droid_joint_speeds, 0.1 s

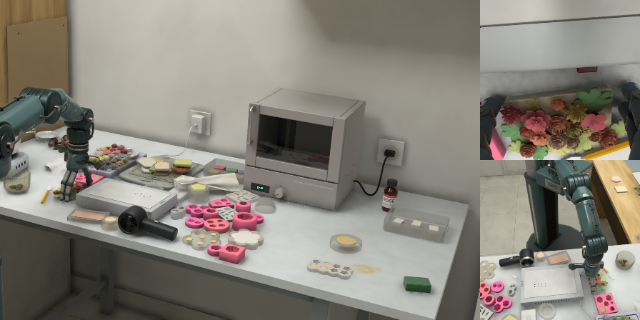R joints 52 -15 75 45 2 59 -172, 515 -372 15, 2 2 -100, -69 72 0, 105, tips 0 -60 122, 10 59 123, -10 59 123. Torso joints 635. Camera -1443 -41 818, 87 -38 -33, -38 -92 7

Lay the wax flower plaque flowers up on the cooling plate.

[-0.04, 0.05, 0.06, -0.10, 0.00, 0.04, -0.01, 0.10, 0.000, 0.030, 0.000, 0.000, -0.050, 0.000, 0.000, -0.050, 0.000, 0.000]
